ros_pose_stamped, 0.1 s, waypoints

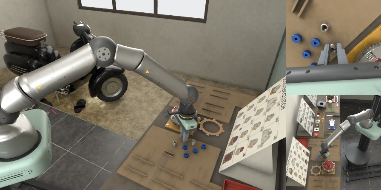R 686 -97 810, 0 0 -100, 8 100 0, 16. Base. Camera 289 -692 1506, 28 78 -56, 94 -35 -3
pose: {position: {x: 0.6856, y: -0.0971, z: 0.8103}, orientation: {x: -0.042, y: -0.999, z: 0.001, w: 0.002}}
gripper: {position: 0.0161}
base: {forward: 0.0000, left: 0.0000, turn_left: 0.000}

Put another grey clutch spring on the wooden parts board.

pose: {position: {x: 0.6856, y: -0.0970, z: 0.8070}, orientation: {x: -0.037, y: -0.999, z: 0.003, w: 0.001}}
gripper: {position: 0.0092}
base: {forward: -0.0002, left: 0.0003, turn_left: 0.000}
